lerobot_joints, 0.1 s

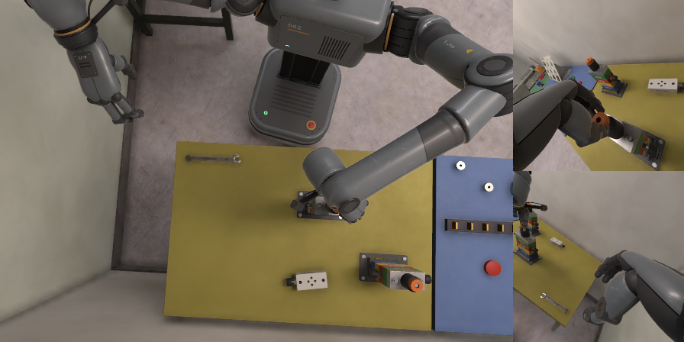R joints 66 94 -6 99 115 -103 23, 449 -334 472, -6 16 -98, 94 33 0, 61, tips 17 8 124, 27 85 125, 6 86 124, -13 40 66. L joints 134 57 -118 91 -79 95 -68, 544 162 261, 0 0 -100, -37 -93 0, 22, tips 17 -29 123, 25 -67 125, 6 -68 124, -13 -42 56. Torso joints 546. Base. Camera 587 -40 1126, -9 -3 -100, -27 96 0
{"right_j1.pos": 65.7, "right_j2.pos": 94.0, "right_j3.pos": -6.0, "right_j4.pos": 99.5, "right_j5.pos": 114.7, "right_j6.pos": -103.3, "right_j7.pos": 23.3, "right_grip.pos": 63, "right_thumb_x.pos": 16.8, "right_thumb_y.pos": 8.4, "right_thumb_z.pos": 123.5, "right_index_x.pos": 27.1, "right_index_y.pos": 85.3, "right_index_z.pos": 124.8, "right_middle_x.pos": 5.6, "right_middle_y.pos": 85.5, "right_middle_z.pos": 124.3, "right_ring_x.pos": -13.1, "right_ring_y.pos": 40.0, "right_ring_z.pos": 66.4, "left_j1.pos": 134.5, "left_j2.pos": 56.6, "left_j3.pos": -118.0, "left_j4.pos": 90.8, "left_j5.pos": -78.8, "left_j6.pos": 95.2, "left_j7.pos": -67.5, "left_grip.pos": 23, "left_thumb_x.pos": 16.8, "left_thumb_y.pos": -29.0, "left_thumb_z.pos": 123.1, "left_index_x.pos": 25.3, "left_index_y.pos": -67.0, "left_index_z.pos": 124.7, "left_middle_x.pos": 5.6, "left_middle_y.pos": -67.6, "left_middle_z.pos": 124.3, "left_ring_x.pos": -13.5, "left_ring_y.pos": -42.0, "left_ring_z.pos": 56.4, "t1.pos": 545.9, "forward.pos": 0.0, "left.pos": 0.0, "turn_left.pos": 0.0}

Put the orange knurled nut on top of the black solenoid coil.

{"right_j1.pos": 65.7, "right_j2.pos": 94.0, "right_j3.pos": -6.0, "right_j4.pos": 99.5, "right_j5.pos": 114.7, "right_j6.pos": -103.3, "right_j7.pos": 23.3, "right_grip.pos": 63, "right_thumb_x.pos": 16.7, "right_thumb_y.pos": 8.7, "right_thumb_z.pos": 123.5, "right_index_x.pos": 26.7, "right_index_y.pos": 86.0, "right_index_z.pos": 124.8, "right_middle_x.pos": 5.6, "right_middle_y.pos": 86.2, "right_middle_z.pos": 124.2, "right_ring_x.pos": -13.3, "right_ring_y.pos": 40.3, "right_ring_z.pos": 66.1, "left_j1.pos": 134.1, "left_j2.pos": 56.6, "left_j3.pos": -118.0, "left_j4.pos": 91.4, "left_j5.pos": -79.0, "left_j6.pos": 94.8, "left_j7.pos": -66.9, "left_grip.pos": 7, "left_thumb_x.pos": 21.9, "left_thumb_y.pos": -63.8, "left_thumb_z.pos": 107.2, "left_index_x.pos": 23.4, "left_index_y.pos": -46.7, "left_index_z.pos": 117.7, "left_middle_x.pos": 5.6, "left_middle_y.pos": -48.8, "left_middle_z.pos": 116.5, "left_ring_x.pos": -13.3, "left_ring_y.pos": -41.6, "left_ring_z.pos": 57.2, "t1.pos": 545.9, "forward.pos": 0.2, "left.pos": 0.0, "turn_left.pos": 0.0}
